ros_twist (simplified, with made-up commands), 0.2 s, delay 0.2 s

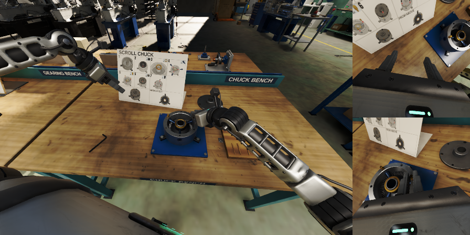R 503 67 117, 55 60 -58, 74 -67 0, 11. L 468 415 208, 40 -30 -86, -61 -80 0, 70. Base. Head 19 47. Camera 115 26 494, 65 22 -73, 32 -95 0

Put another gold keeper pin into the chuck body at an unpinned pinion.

right_twist: {linear: {x: 0.002, y: 0.002, z: -0.025}, angular: {x: -0.02, y: -0.01, z: 0.00}}
right_gripper: {position: 0.000}
left_twist: {linear: {x: 0.000, y: 0.000, z: 0.000}, angular: {x: 0.00, y: 0.00, z: 0.00}}
left_gripper: {position: 0.070}
cmd_vel: {linear: {x: 0.000, y: 0.000}, angular: {z: 0.00}}
head: {pan: 0.00, tilt: 0.00}
